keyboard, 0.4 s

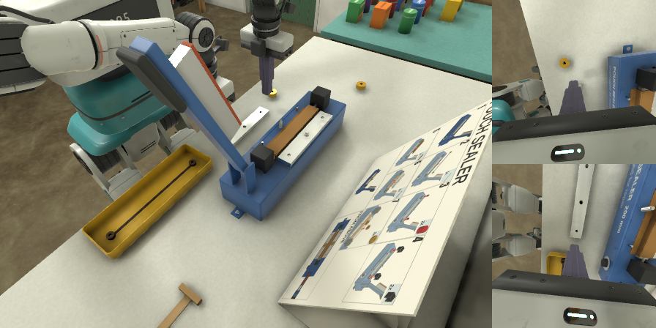R -112 520 556, 0 100 0, 79 0 -61, 0. L 26 521 735, 0 100 0, 79 0 -61, 0. Camera 1385, -5 75 66, 100 6 0

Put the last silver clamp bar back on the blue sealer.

R> f16 L> f16 z2
